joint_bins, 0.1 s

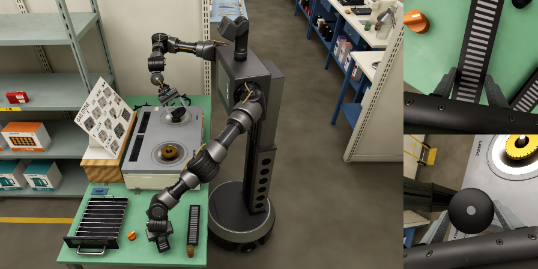R joints 95 32 -96 118 -56 29 -95, 377 -72 1154, -41 46 -79, 91 24 -34, 82. L joints 77 43 -124 42 -44 39 24, 570 523 897, 5 -29 -96, -99 -17 0, 53. Torso joints 888. Base. Camera 491 1264 2120, -14 -75 -65, -98 21 -4

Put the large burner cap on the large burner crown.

128 115 126 118 129 121 125 167 128 128 128 128 128 128 128 100 128 128 128 128
